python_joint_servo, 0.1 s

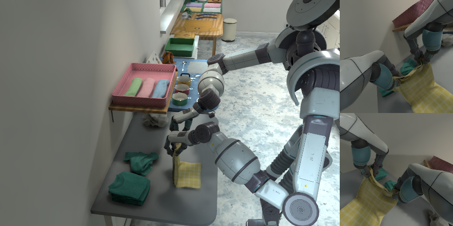R joints 75 27 -86 118 16 -78 80, 603 116 962, 19 12 -97, 95 23 21, 0, tips 21 46 154, 31 62 155, 6 61 154. L joints 22 47 -18 126 32 -63 30, 603 236 958, 19 -12 -97, -95 21 -21, 0, tips 20 -47 154, 31 -64 155, 6 -63 154. Torso joints 536. Base. Camera 456 1285 1892, 13 -82 -56, -99 -15 -1
right.servo_j([1.310, 0.477, -1.495, 2.068, 0.274, -1.370, 1.400])
right.gripper.move(0.000)
right.move_thumb(0.021, 0.046, 0.154)
right.move_index(0.031, 0.062, 0.155)
right.move_middle(0.006, 0.061, 0.154)
left.servo_j([0.382, 0.828, -0.306, 2.207, 0.561, -1.101, 0.519])
left.gripper.move(0.000)
left.move_thumb(0.020, -0.047, 0.154)
left.move_index(0.031, -0.064, 0.155)
left.move_middle(0.006, -0.063, 0.154)
torso.move(0.536)
base.move(0.000, 0.000, 0.000)

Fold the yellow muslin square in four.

right.servo_j([1.297, 0.478, -1.512, 2.037, 0.213, -1.335, 1.401])
right.move_thumb(0.025, 0.082, 0.139)
right.move_index(0.028, 0.039, 0.145)
right.move_middle(0.007, 0.053, 0.149)
left.servo_j([0.368, 0.810, -0.312, 2.175, 0.512, -1.044, 0.502])
left.move_thumb(0.025, -0.081, 0.139)
left.move_index(0.028, -0.039, 0.144)
left.move_middle(0.006, -0.054, 0.149)
